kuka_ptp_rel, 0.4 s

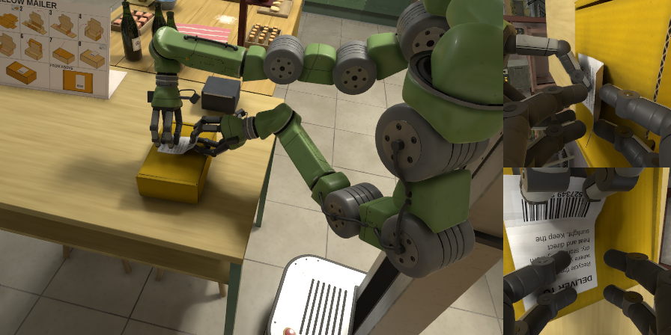R joints -9 49 25 19 72 -123 -45, 633 9 877, -18 46 -87, -13 86 49, 28, tips 18 -21 146, 18 23 147, -18 23 147, -18 -18 145. L joints -46 -28 73 53 -38 -76 90, 562 -22 887, 89 19 -41, -40 -8 -91, 9, tips 18 18 144, 18 -8 142, -18 -8 142, -18 14 144. Torso joints 647. Base. Camera 219 667 1538, 17 -69 -70, -94 -33 9

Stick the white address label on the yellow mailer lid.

R: PTP_REL {A1 0.02, A2 0.43, A3 -0.55, A4 -0.10, A5 -0.13, A6 0.22, A7 -0.23}
R: GRIP(37.6)
R: SET_thumb({thumb_x 0.3, thumb_y -1.1, thumb_z 0.1})
R: SET_ring({ring_x 0.0, ring_y -4.5, ring_z 0.4})
L: PTP_REL {A1 0.23, A2 0.06, A3 0.26, A4 0.07, A5 0.30, A6 -0.03, A7 -0.53}
L: GRIP(34.5)
L: SET_thumb({thumb_x 0.0, thumb_y 4.4, thumb_z 1.7})
L: SET_index({index_x 0.0, index_y -9.5, index_z 2.5})
L: SET_middle({middle_x 0.0, middle_y -8.9, middle_z 2.5})
L: SET_ring({ring_x 0.0, ring_y 14.8, ring_z 3.6})
